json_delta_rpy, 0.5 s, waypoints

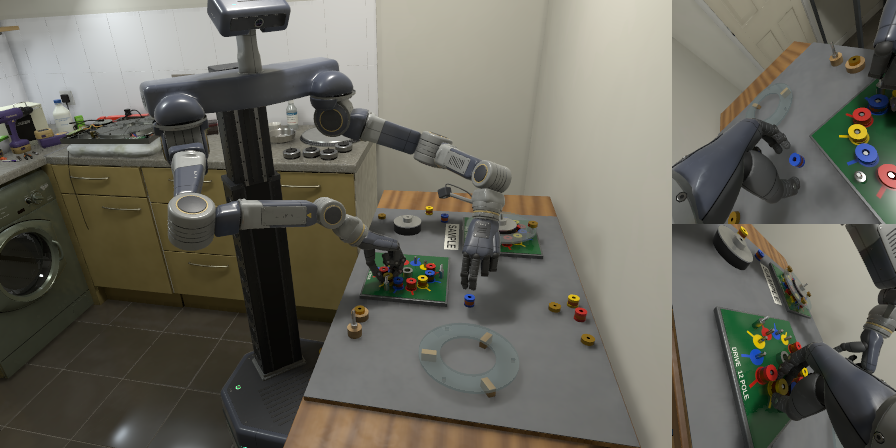R 437 151 49, 26 8 -96, 6 99 9, 17, tips 15 30 124, 24 61 126, 6 62 125, -10 42 58, -21 41 53. L 589 282 78, -1 0 -100, -64 77 0, 44, tips 15 -17 124, 24 -76 126, 6 -77 125, -10 -40 66, -21 -39 60. Base. Camera 1269 -398 707, -80 40 -45, 47 88 -6

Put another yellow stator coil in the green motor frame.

{"right": {"position": {"x": -0.3, "y": -0.1, "z": -0.6}, "rotation": {"roll": -0.1, "pitch": 0.0, "yaw": 0.0}, "grip": 0.02, "thumb": {"thumb_x": 1.5, "thumb_y": 5.8, "thumb_z": -1.7}, "index": {"index_x": -1.1, "index_y": -4.4, "index_z": -1.0}, "middle": {"middle_x": 0.0, "middle_y": -2.0, "middle_z": -1.0}, "ring": {"ring_x": 0.0, "ring_y": 0.0, "ring_z": 1.0}, "little": {"little_x": 0.5, "little_y": 0.0, "little_z": 0.2}}, "left": {"position": {"x": 11.9, "y": -11.0, "z": -12.2}, "rotation": {"roll": 0.0, "pitch": -0.5, "yaw": 0.1}, "thumb": {"thumb_x": -0.8, "thumb_y": 0.5, "thumb_z": -0.1}, "index": {"index_x": 0.0, "index_y": 0.1, "index_z": 0.0}, "middle": {"middle_x": 0.0, "middle_y": -0.1, "middle_z": 0.0}, "little": {"little_x": 0.2, "little_y": -0.1, "little_z": 0.0}}, "base": {"forward": 0.0, "left": -0.2, "turn_left": 0.0}}
